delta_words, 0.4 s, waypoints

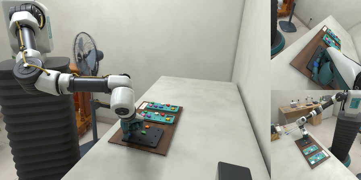R -25 429 658, 1 100 0, 26 0 97, 5, tips 18 33 106, 18 61 107, 7 44 68, -10 40 60, -21 40 54. Base. Camera 452, 0 33 94, 100 0 0

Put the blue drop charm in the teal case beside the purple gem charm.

R right 9 up 24 away 11 cw 11 close 5t500503499i501495499m500500496r500501496l500500498 B500500500
